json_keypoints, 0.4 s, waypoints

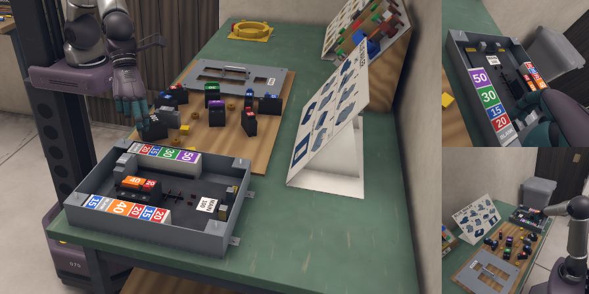R 407 -332 131, 1 0 -100, 55 -83 0, 58, tips 15 10 124, 24 83 125, 6 83 125, -10 40 66, -21 39 59. Base. Camera 850 -1158 672, -22 80 -56, 96 27 1
{"arm": {"points": [406.4, -332.0, 250.9, 385.7, -299.1, 130.9, 428.7, -364.2, 131.0], "thumb": [14.9, 10.2, 124.4], "index": [23.8, 83.1, 125.3], "middle": [6.4, 83.3, 125.5], "ring": [-10.2, 40.4, 66.0], "little": [-21.3, 39.2, 59.4]}, "base": [0.0, 0.0, 0.000]}

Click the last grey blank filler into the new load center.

{"arm": {"points": [405.9, -202.9, 255.1, 370.2, -188.7, 134.9, 443.1, -216.5, 135.3], "thumb": [14.8, 9.9, 124.5], "index": [23.8, 83.3, 125.3], "little": [-21.7, 39.5, 59.4]}, "base": [0.0, 0.1, 0.000]}
